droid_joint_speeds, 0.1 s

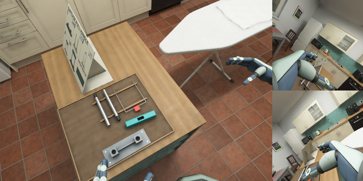R joints 149 111 53 126 28 -5 -7, 471 -311 314, 44 90 -6, 90 -44 3, 81, tips 13 -10 103, 18 89 104, 3 90 105, -11 90 102. L joints 142 79 79 141 46 27 41, 466 185 423, 58 -82 -4, -82 -58 0, 81, tips 13 10 103, 18 -89 104, 3 -89 105, -11 -90 102. Torso joints 686. Base. Camera 428 168 794, 40 -28 -87, -64 -77 -5

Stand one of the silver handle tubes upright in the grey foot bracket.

[0.00, -0.01, 0.01, -0.02, 0.01, -0.02, 0.01, 0.00, 0.000, 0.000, 0.000, 0.000, 0.000, 0.000, 0.000, 0.000, 0.000, 0.000, 0.000, 0.000, 0.01, 0.00, 0.00, -0.02, 0.01, -0.03, -0.01, 0.00, 0.000, 0.000, 0.000, 0.000, 0.000, 0.000, 0.000, 0.000, 0.000, 0.000, 0.000, 0.000, 0.000, 0.000, 0.000, 0.00]
